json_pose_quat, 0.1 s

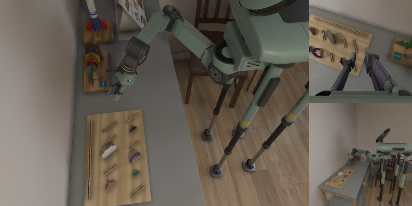R 712 49 187, 46 17 -87, 34 -94 -1, 24. Base. Camera 596 688 1065, -4 -55 -84, -99 11 -2
{"arm": {"position": [0.712, 0.049, 0.187], "rotation": [0.047, -0.952, -0.167, -0.252], "gripper": 0.024}, "base": [0.000, 0.000, 0.000]}

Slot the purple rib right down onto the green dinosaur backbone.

{"arm": {"position": [0.693, 0.100, 0.171], "rotation": [0.061, -0.944, -0.206, -0.251]}}
